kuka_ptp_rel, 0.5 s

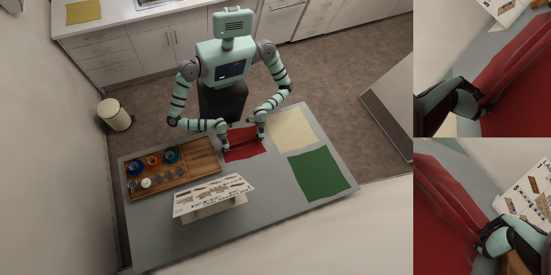R joints 35 41 -60 114 40 -94 103, 419 -126 853, 1 0 -100, 100 -1 1, 0, tips 15 33 103, 18 48 104, 2 42 105. L joints 31 36 -54 113 38 -95 96, 421 114 852, 0 -1 -100, -100 1 0, 0, tips 13 -33 104, 18 -42 105, 3 -41 105. Torso joints 320. Base. Camera 805 -366 2066, -38 11 -92, 31 95 -2

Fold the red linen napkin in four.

R: PTP_REL {A1 -0.20, A2 0.23, A3 0.77, A4 2.06, A5 1.36, A6 -2.47, A7 0.77}
R: GRIP(48.5)
R: SET_thumb({thumb_x -0.9, thumb_y -17.2, thumb_z 1.6})
R: SET_index({index_x 0.4, index_y 13.0, index_z 0.6})
R: SET_middle({middle_x 0.5, middle_y 16.9, middle_z -0.8})
L: PTP_REL {A1 -0.05, A2 0.13, A3 -0.03, A4 -0.16, A5 -0.14, A6 0.40, A7 -0.15}
L: GRIP(0.3)
